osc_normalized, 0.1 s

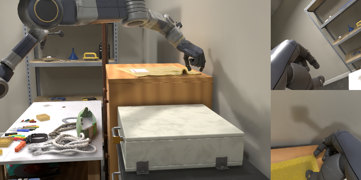R 766 -348 1079, 34 7 -94, 22 -98 0, 21, tips 15 22 124, 15 72 126, 6 44 75, -10 41 66, -22 39 60. L 499 398 1170, 39 59 -71, -39 -59 -71, 7, tips 15 -31 124, 16 -63 125, 7 -43 74, -10 -40 66, -21 -39 59. Camera -420 -944 1236, 77 61 -19, 62 -79 0

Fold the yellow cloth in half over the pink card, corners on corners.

[0.003, 0.000, -0.030, 0.000, 0.000, 0.000, 0.55, 0.000, 0.000, 0.000, 0.000, 0.000, 0.000, 0.000, 0.000, 0.000, 0.000, 0.000, 0.000, 0.000, 0.000, 0.000, 0.003, 0.001, 0.002, 0.000, 0.000, 0.000, 0.85, 0.000, 0.000, 0.000, 0.000, 0.000, 0.000, 0.000, 0.000, 0.000, 0.000, 0.000, 0.000, 0.000, 0.000, 0.000]
